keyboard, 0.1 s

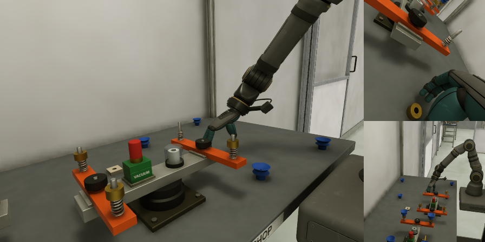R 97 222 550, 0 100 0, -99 0 -11, 44, tips 13 10 105, 18 67 106, 3 67 105. Base. Camera 247, -1 23 97, 100 6 0

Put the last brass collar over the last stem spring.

> f1 x20 thumb 0 2 0 index 0 -3 0 middle 0 -3 0
